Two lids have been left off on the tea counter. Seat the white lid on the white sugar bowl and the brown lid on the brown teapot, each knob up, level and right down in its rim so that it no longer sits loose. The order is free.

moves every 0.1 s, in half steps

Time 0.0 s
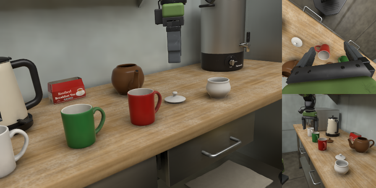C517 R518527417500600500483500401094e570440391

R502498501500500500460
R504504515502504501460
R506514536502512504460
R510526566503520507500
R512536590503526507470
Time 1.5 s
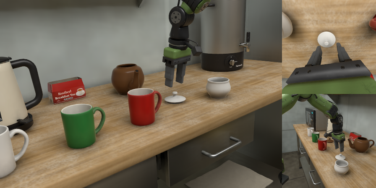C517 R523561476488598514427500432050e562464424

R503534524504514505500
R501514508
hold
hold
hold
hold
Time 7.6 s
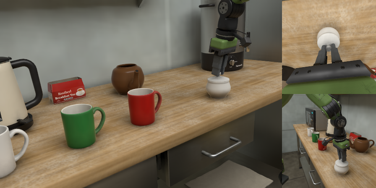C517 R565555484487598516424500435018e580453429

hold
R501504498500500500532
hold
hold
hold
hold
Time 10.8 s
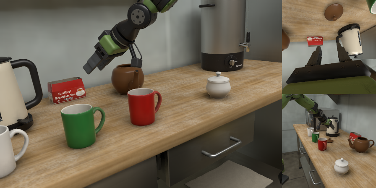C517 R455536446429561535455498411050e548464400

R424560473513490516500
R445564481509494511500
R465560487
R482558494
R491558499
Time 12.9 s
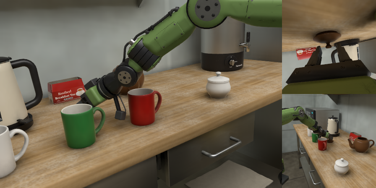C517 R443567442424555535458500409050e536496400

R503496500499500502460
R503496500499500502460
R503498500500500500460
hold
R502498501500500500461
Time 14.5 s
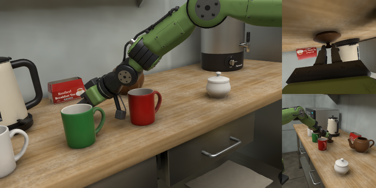C517 R443567442424555535458500409018e536496400

R503476500
R503452500
R503428502
R507416507
R514408522500504500500
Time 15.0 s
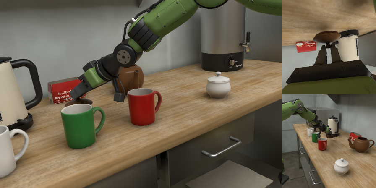C517 R443551443424554535458500409018e538486400

R521406537500510500500
R531410554500512500500
R537422565500512500500
R543436577500512500500
R548448585500512500500
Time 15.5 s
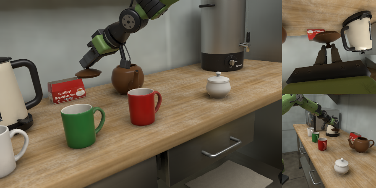C517 R452532460428555543448500414018e544472404

R550458592500512500500
R551466595502512501500
R551476595502512501500
R551484595500512500500
R551490597500514500500
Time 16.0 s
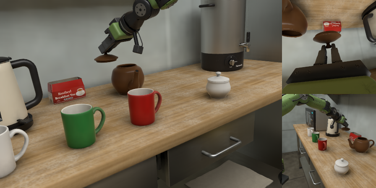C517 R464525484433555551439500421018e551470415

R551494597500514500500
R551500597500512500500
R549504596502512501500
R546508594502512501500
R541512591500512500500
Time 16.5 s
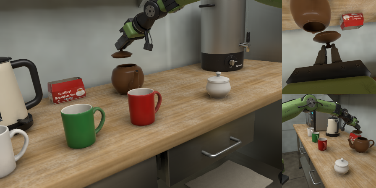C517 R476527510440555558431500428018e555479429

R527516573500508500500
R516516550500504503500
R507508525
hold
R502494497
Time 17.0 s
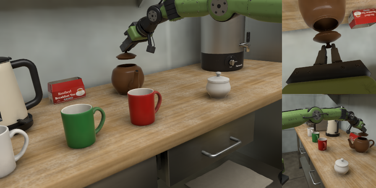C517 R479530520441554560429499430018e558494437

hold
R502498497
R501514496
R499530494
R498534496
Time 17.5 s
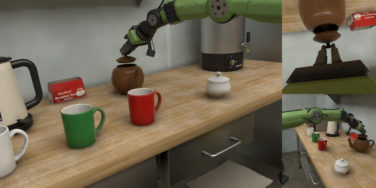C517 R478535519441554560429500430018e558495437

R501528498
R504522498
R504518498
R502508497
R502500497
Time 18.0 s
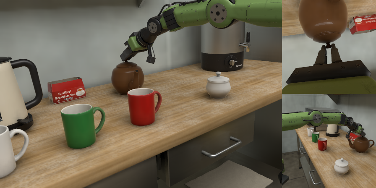C517 R478540520441554560429500430018e557499437

hold
hold
R502500497501500498532
hold
hold
hold
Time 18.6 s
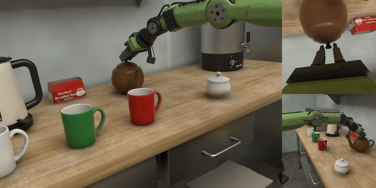C517 R478540519441554560429500430036e557499437

hold
hold
R504492498
R505480496
R507464493
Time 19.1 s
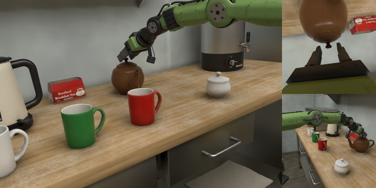C517 R478539519441554560428500430050e557497437

R513444485
R523434475
R531430466
R537438462
R532450469
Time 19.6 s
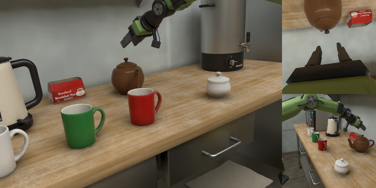C517 R484524513441554560429500430050e560474430

R522464476498500499500
R512482486
hold
hold
hold
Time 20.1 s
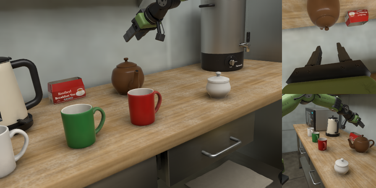C517 R487519510441554560429500430050e561468427

hold
hold
hold
R502496497
hold
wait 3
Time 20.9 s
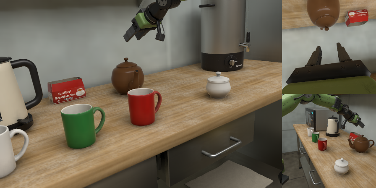C517 R487519510441554560429500430050e561467427

hold
hold
hold
hold
hold
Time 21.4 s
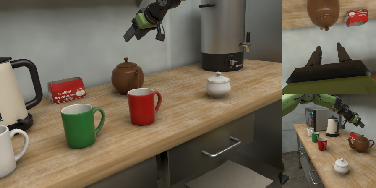C517 R487519510441554560429500430050e561467427

done
